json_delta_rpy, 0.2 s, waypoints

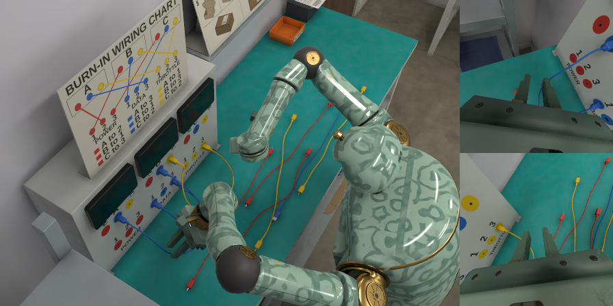R 522 -209 172, 26 -62 -74, -92 -38 0, 25. L 599 199 163, 49 46 -74, 68 -73 0, 25. Base. Camera 259 741 1369, 20 -59 -78, -95 -32 0

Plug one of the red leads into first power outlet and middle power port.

{"right": {"position": {"x": -18.0, "y": -34.7, "z": -17.6}, "rotation": {"roll": -0.2, "pitch": 0.5, "yaw": -9.0}}, "left": {"position": {"x": -13.9, "y": 1.2, "z": -22.7}, "rotation": {"roll": 0.5, "pitch": 0.2, "yaw": 9.5}}, "base": {"forward": -0.1, "left": 0.0, "turn_left": 0.0}}
